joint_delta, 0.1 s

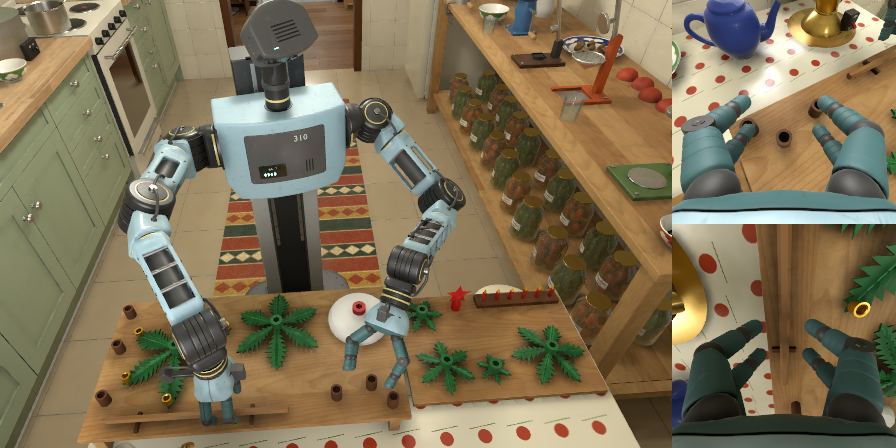R joints 103 20 -121 46 -63 80 31, 628 -230 120, 0 0 -100, -98 20 0, 42, tips 19 -29 131, 19 29 131, -19 30 131, -19 -29 131. L joints 53 31 -51 90 54 -50 93, 649 50 136, 62 -54 -58, -66 -75 0, 69, tips 19 43 131, 19 -42 131, -19 -42 131, -19 42 131. Torso joints 599. Base. Camera 1089 -117 948, -72 18 -67, 26 97 -2

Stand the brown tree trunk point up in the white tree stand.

R487500498501497486502491t500504500i500495500m500495500r500505500 L500500500500500500500499t500500500i500500500m500500500r500500500 B500500500
